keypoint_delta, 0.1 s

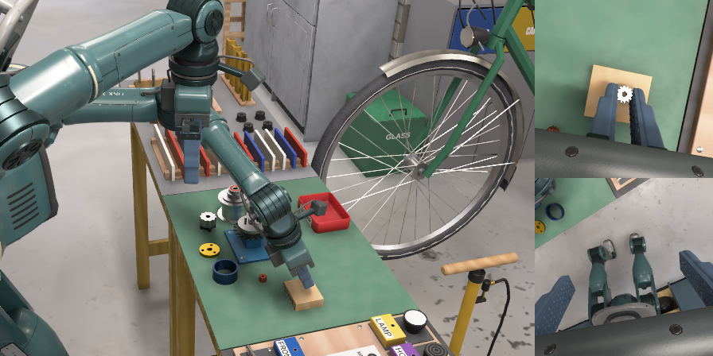R -77 488 859, 0 100 0, 5 0 -100, 110. L 133 850 1026, 40 91 14, 31 0 -95, 14. Base. Camera 904, 3 52 85, 100 -7 0

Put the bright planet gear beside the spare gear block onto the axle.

R500500500 L486471512498500506503500492 B500500500
